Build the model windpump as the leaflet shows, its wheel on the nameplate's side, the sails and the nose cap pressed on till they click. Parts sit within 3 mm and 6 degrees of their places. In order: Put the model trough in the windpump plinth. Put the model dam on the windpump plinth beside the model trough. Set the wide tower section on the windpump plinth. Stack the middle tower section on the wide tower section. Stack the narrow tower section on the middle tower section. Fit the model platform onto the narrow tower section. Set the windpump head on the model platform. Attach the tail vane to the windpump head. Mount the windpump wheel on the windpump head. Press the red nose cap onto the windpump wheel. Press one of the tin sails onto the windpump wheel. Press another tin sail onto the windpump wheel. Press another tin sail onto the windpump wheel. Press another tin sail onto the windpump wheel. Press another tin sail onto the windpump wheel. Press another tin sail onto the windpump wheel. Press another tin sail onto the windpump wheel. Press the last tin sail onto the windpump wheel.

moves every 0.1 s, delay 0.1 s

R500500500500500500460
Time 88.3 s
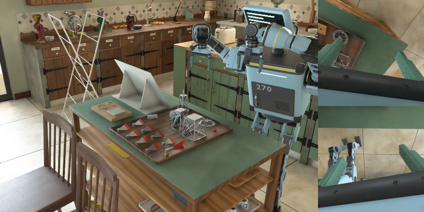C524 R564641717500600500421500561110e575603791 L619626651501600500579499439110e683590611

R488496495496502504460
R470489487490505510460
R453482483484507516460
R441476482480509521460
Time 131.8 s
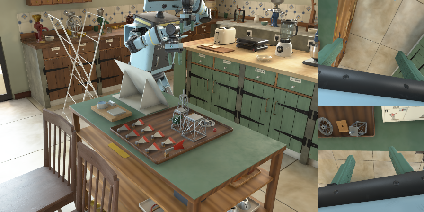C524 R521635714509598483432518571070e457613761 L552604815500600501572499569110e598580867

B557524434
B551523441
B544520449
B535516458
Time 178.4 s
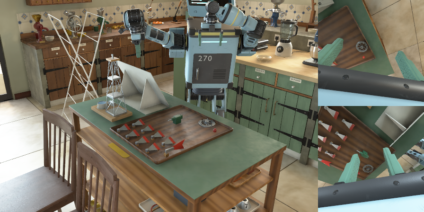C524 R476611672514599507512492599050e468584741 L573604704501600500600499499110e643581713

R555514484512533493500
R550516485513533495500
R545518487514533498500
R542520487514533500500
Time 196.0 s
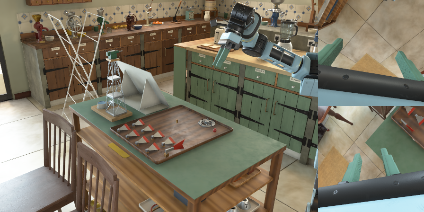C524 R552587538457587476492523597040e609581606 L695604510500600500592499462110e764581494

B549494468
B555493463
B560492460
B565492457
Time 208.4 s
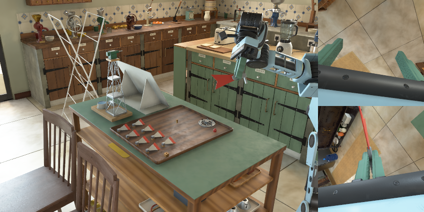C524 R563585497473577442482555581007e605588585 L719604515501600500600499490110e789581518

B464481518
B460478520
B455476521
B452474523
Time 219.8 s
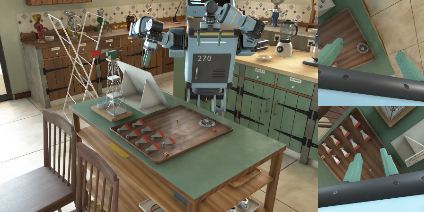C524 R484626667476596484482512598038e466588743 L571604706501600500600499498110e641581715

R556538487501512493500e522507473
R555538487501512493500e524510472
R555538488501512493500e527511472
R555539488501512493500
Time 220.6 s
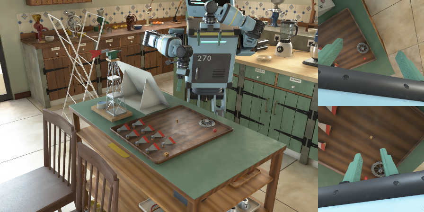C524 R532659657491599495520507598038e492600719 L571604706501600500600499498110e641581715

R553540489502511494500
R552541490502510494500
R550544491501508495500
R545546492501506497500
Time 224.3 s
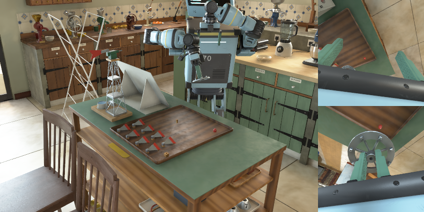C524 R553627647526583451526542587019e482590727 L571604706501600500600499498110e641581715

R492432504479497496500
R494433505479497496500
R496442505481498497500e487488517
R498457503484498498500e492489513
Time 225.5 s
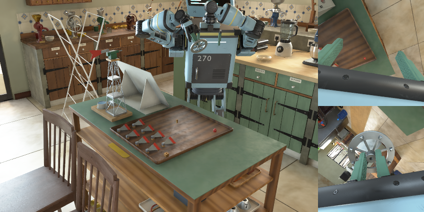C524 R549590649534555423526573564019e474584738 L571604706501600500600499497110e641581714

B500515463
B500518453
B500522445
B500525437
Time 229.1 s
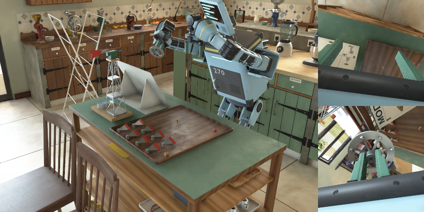C524 R495613711466556425566571523019e500619819 L552626732502600501564500423110e597604679

R501519500e495530494 L501520501e496520498
R501516500e496525494 L500517501e497518499
R501517500e496525494 L501518500e497518499
R501518501e496528494 L501519500e497520498
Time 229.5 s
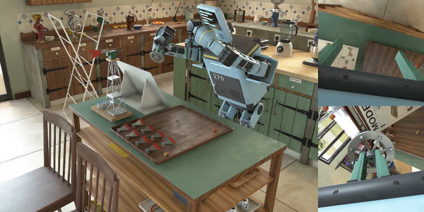C524 R495622712466556424566572523019e497633816 L553635733501600500564499423110e595615678

R501517501e496527494 L501518500e498519498
R501515500e497526493 L500516501e498518500
R501511500499500501500e497523492 L501512501499500501500e498515501
Re498515494
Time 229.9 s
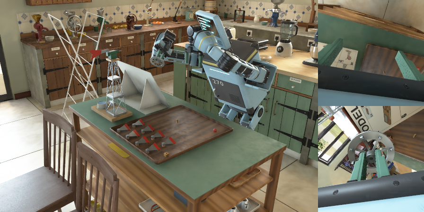C524 R495629712466555424566572523019e496645813 L553643733501600500564499423110e594623677

R501500501
hold
hold
hold
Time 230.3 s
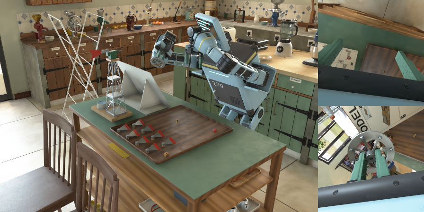C524 R496629712465554424565573522019e496646812 L553643733500600500564499423110e594623678

R486493495497503505500
R472484489494507510500 L500501500
R460477485492509514500
R453472483491510517500
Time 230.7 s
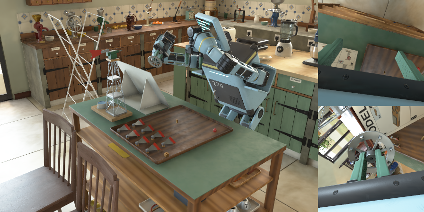C524 R488625709455546424559579514019e496645810 L553643733500600500564499423110e594623678

R450469484491510519500
R450469485492510520500
R450471485493510522500
R451476485494509522500
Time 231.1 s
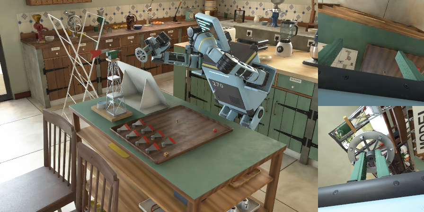C524 R466612702435522428536593496019e497644804 L553643733501600500564499423110e594623678

R460485485496507516500
R472494487498504510500
R486498492
R496500497499500502500
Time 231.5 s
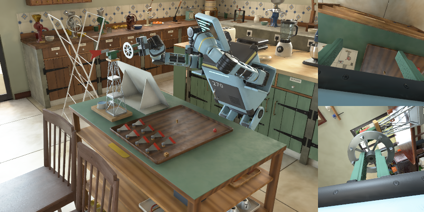C524 R451606696426505433516598489019e498645798 L553643733501600500564499423110e594623678

hold
hold
R494499501500501500500
R489498501500502500500
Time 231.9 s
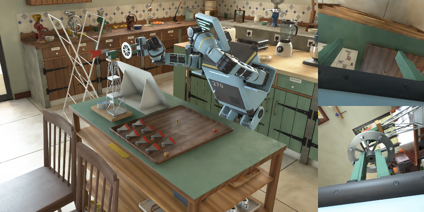C524 R451606696426504433515598489019e498645798 L553643733501600500564499423110e594623678

R488498499
R491499497
R495500498
R498500500
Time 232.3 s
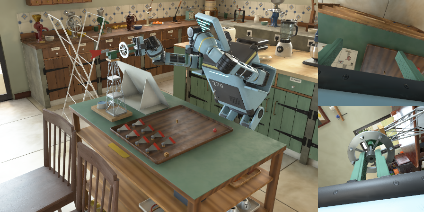C524 R446605696425504434515598488019e498644796 L553643733501600500564499423110e594623678

hold
hold
R499500499
R498500498500500501500
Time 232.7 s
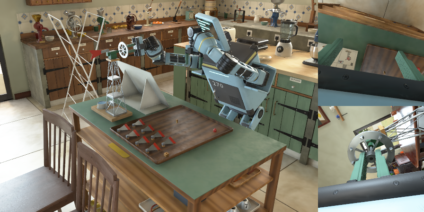C524 R446605696425504434515598488019e498644796 L553643733501600500564499423110e594623678

R497500497
R496500497
R496500496
R497500497
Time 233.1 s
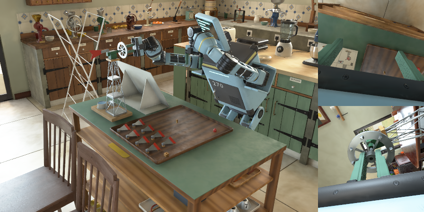C524 R444605695425503434514598488019e498644795 L553643733501600500564499423110e594623678

R498500498
hold
hold
hold
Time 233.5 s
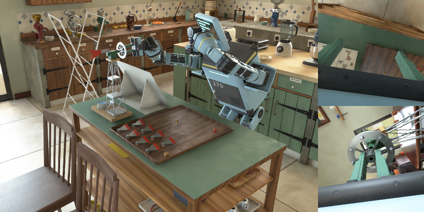C524 R444605694425503434514598488019e499644794 L553643733501600500564499423110e594623678

R494500495
R489500490
R490500491
R495500495
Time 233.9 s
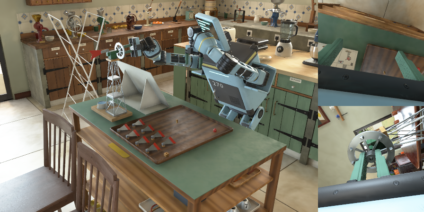C524 R440605691425503434514598488019e500643791 L553643733501600500564499423110e594623678

R498500499
hold
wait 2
R500500500500500500511
hold
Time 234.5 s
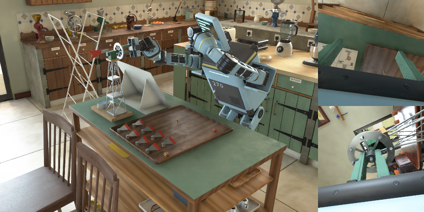C524 R440606690425503434514598488019e500643790 L553643733501600500564499423110e594623678

hold
hold
hold
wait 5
R507500506 L503508486502500500460e511500483
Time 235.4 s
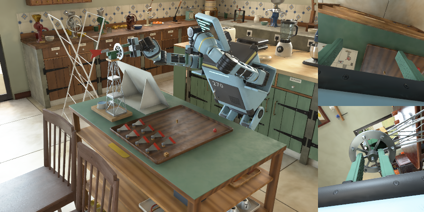C524 R440605690425503434514598488030e500643790 L553643733501600500564499423110e594623678

R514500513499499499500 L505516470503500500460e524499467
R521500523498496495500 L508522456504500500460e537495458
R525501530497492492500 L510525450504500500460e544494458
R523501531497491491500 L511526446503500500461e541506459
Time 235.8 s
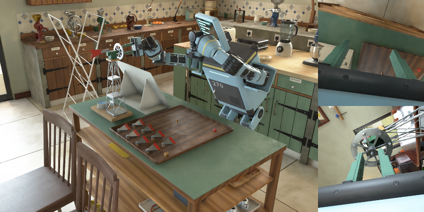C524 R447606698428505431519597487030e497645801 L556651719500600504564503423070e608621662

R517501524498492491500 L511526446502500500500e534519463
R509501513499495494500 L511526444502500500500e532525466
L511525443e532526470
L511523444501501500500e533522475
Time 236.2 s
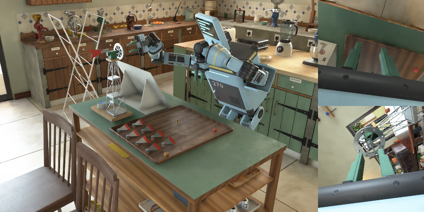C524 R453606706435509424529595486030e496647809 L560662695500600508564506423038e623631647

L512523445
L512522444
L512521443498500500500
L511521442
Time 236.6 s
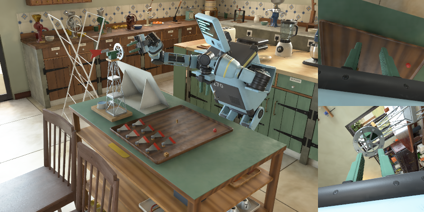C524 R453606706435509424530595487030e496647809 L566672671500600509563507423038e636640639

R500500500 L511520442498501500500e525513491
L511521442497501500500e523511493
L510521443496501500500e518510495
L509524444496501500500e515511496
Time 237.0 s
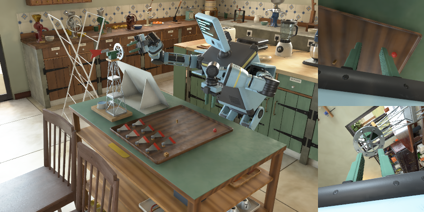C524 R453606706435509424530595487030e496646809 L571681646500600506562504422038e646645636

L508527448495501500500e511512496
L505527462e508510498
L503525478498500500500
L501515490
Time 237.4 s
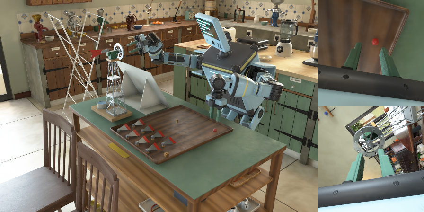C524 R453606706435509424529595487030e496646809 L574692627501600501561500421038e650650635

L500506497499500500500
hold
hold
hold
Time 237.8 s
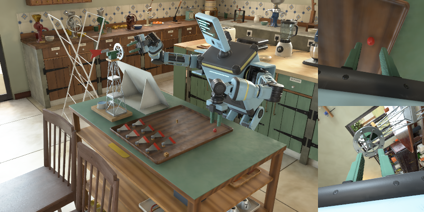C524 R453606706435509424530595487030e496646809 L574695626501600500561500421038e650651634

hold
L499512500
L498524499499499500500
L499527499
L499522500
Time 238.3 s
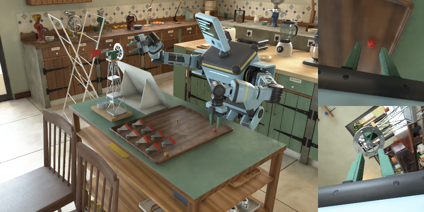C524 R453606706435509424530595487030e496646809 L573700625501600499562499421038e650653634

L500512500
L500504500500500500500
hold
L500500500500500500462
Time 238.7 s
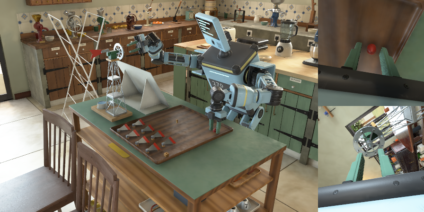C524 R453606706435509424530595487030e496646809 L573706625501600499562499421038e650655634

hold
hold
hold
hold
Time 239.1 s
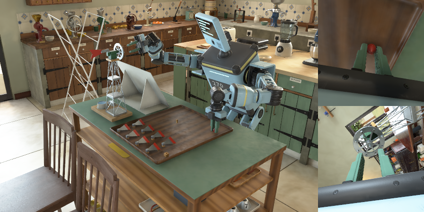C524 R453606706435509424530595487030e496646809 L573706625501600499562499421017e650655634

hold
R513503505506495498500 L500490500
R528507511512489495500 L500479500
R543509517517485494500 L497463503500499503500
R552512518520483495500 L493451506501497506500
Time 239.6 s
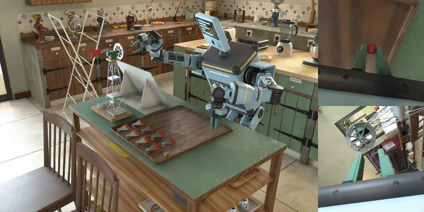C524 R464608710447524419535594505030e496644814 L573697626499600499562500422017e650652634

R556513518521482496500 L487442510502495510500
R554513518520483497500e504485510 L482440515502493514500e500477502
R545511516517487498500 L478438518503492516500
R532508513512491499500 L477438520504492517500
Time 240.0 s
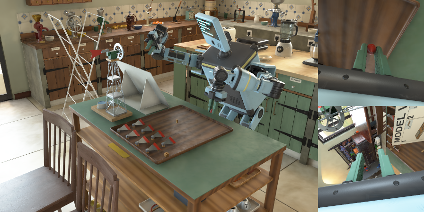C524 R486614718467549419533586538030e497638819 L565672632480598501568515428017e650643635

R516505507507495499500 L476439521504492517500
R505503502 L476439522505491518500
L476438522506492519500
L477439521506492519500e495479507
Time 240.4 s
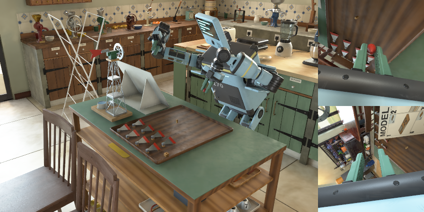C524 R490615720471554421532583545030e498637819 L555645641455589504570538439017e646636638

L478438521507492519500
L478437521507492519500
L478436521508493519500
L479436521509494520500
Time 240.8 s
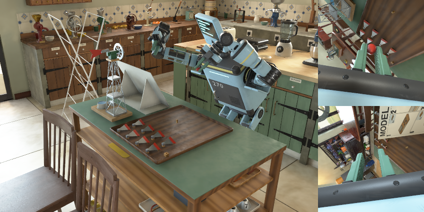C524 R490615719471554421532583545030e498637819 L545618650432573506562562452017e642627641

L480436519510494521500
L481437517510494521500
L484447514509495519500
L488461511508496516500
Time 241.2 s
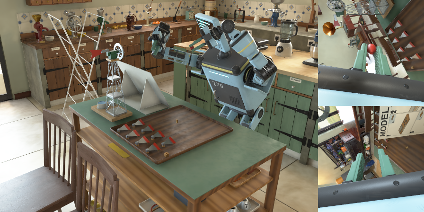C524 R490615719471554421532583545030e498637819 L538594657415552508547582466017e639622645

L493480505505498509500
L498493501
hold
hold
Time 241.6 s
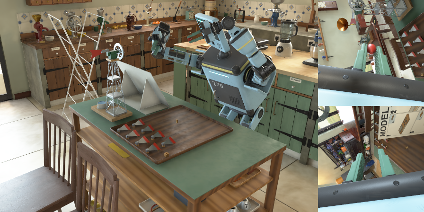C524 R490615719471554421532583545030e498637819 L536586659409542508538588472017e637620646

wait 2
L499501500e503498500
L499501500
L500500500
hold
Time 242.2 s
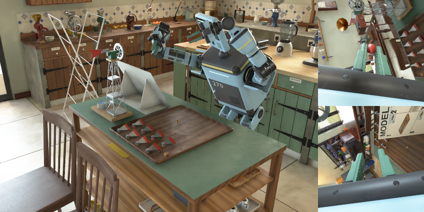C524 R490615719471554421532583545030e498637819 L535587659410542508538588472017e638620646

hold
hold
B501498497
B503495492
B506491486
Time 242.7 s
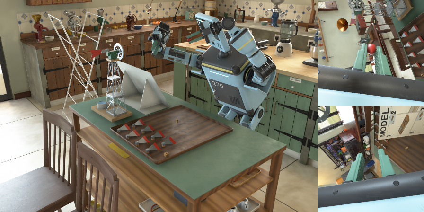C524 R489615721470554421532583545030e497637821 L534587660410542509538588472017e636620646

B509488480
L498501501500499500500 B511484474
B512481469
B514477464
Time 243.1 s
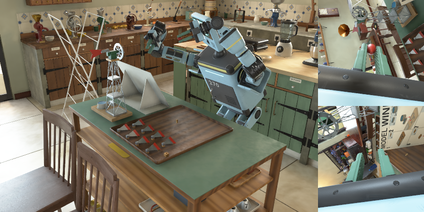C524 R477615734464554424536583542030e493637833 L518587670410542515536588469017e619620648

B516475459
B518472454
B519469450
B520467447
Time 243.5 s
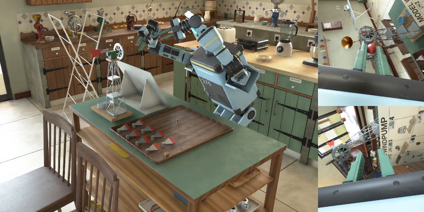C524 R460615760454554429541583537030e489637856 L491587691413542527531588465017e588620656

B522465444
B523463441
B523461438
B524460436
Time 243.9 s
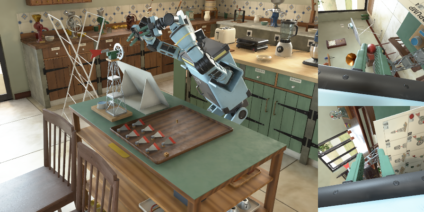C524 R442615797443554438547583529030e487637887 L460587724419542542525588460017e550620673

B524460436
B525459435
B525459435
B525459434
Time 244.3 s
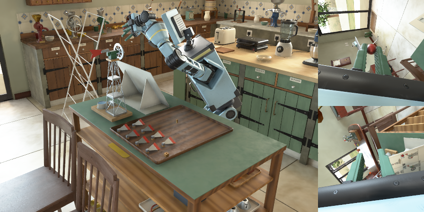C524 R430615842432554450552583520030e492637920 L434587766429542557516588456017e512620698

B524460435
B523461437
B523462440
B522464442
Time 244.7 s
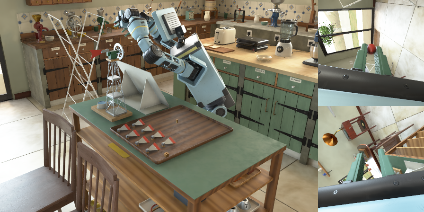C524 R428615886424554464554583510030e503637952 L417587811441542569508588453017e481620730

B521466444
B520468448
B519470452
B517473457
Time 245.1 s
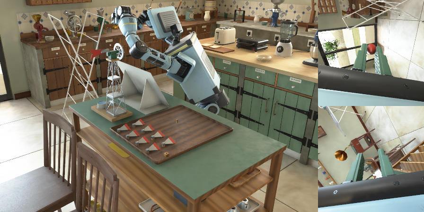C524 R431615919419554475555583502030e513637970 L410587846451542577501588453017e464620753

B515476461
B514479465
B512482471
B509486477
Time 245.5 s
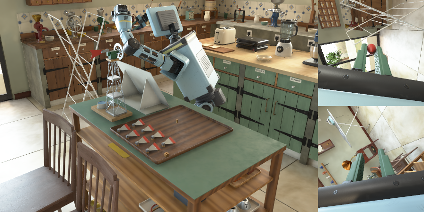C524 R438615947417554485555583495030e528637990 L408587878461542582495588453017e448620782

B507489482
B505493488
B503496494
B501499500
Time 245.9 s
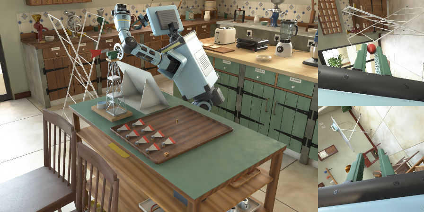C524 R441615956416554488555583493030e532637996 L408587887464542584494588453017e445620790

B502498505
B504496511
B507493516
B509491521
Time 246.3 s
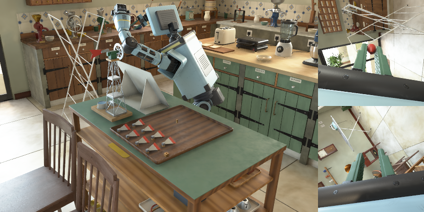C524 R437615954417554486555583495030e527637997 L407587884462541583495588453017e446620789

B512489527
B514487532
L499500500 B516485537
B518484542
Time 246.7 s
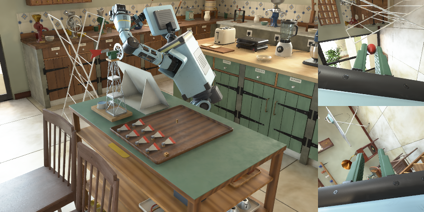C524 R425615949419554479555583500030e511637999 L401587877454542579499588453017e449620786

B520482547
B522480551
B523479555
B525477559
